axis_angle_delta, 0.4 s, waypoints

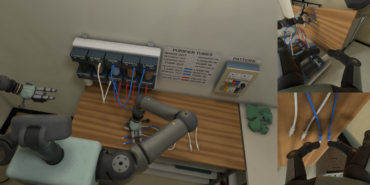R 397 -211 69, -21 16 -96, -87 -49 11, 18, tips 0 -19 129, 23 102 129, 0 17 131, -23 103 129. L 408 267 321, 14 -69 -71, 0 71 -70, 18, tips 0 18 129, 23 -102 129, 0 -17 131, -23 -101 130. Base. Camera -133 -322 1329, 56 8 -83, 16 -99 2

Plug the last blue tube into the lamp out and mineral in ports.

right position: 0.7 1.7 -0.7; rotation: 0.20 -0.57 -0.80 0.7; gripper: 1.8; thumb: 0.0 0.0 0.0; index: 0.0 0.0 0.0; middle: 0.0 0.0 0.0; ring: 0.0 0.0 -0.1
left position: 0.0 0.0 0.0; rotation: -0.78 0.62 -0.13 0.1; gripper: 1.8; thumb: 0.0 0.0 0.0; index: 0.0 -0.1 0.0; middle: 0.0 0.0 0.0; ring: 0.0 -0.2 -0.1
base: 0.0 0.0 0.0
